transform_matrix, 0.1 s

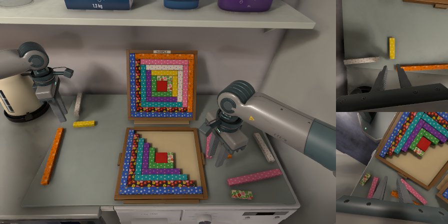R 486 -417 936, 0 0 -100, 91 41 0, 33. L 686 158 928, 0 0 -100, -97 -25 0, 33. Base. Camera 129 -243 1492, 72 -2 -70, -1 -100 2
right matrix: -0.409 0.913 -0.001 0.486 0.913 0.409 0.000 -0.417 0.001 -0.001 -1.000 0.936; gripper: 0.033
left matrix: 0.245 -0.969 0.000 0.686 -0.969 -0.245 0.002 0.158 -0.002 0.000 -1.000 0.928; gripper: 0.033
base: 0.000 0.000 0.000

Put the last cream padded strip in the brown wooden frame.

right matrix: -0.092 0.996 -0.001 0.474 0.996 0.092 0.002 -0.459 0.002 -0.001 -1.000 0.930
